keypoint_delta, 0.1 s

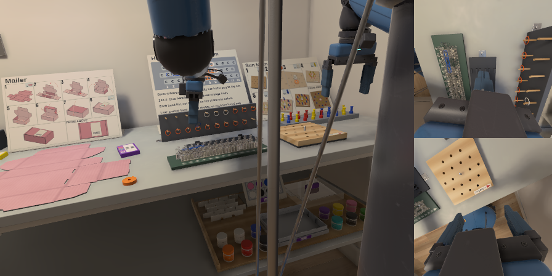R 374 87 649, 1 99 14, 100 0 -2, 94. L -56 152 725, -13 99 -1, -6 0 100, 1. Base. Camera 250, -2 28 96, 100 8 0

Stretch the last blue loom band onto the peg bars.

R500500500 L505503486492499504493499495 B500500500
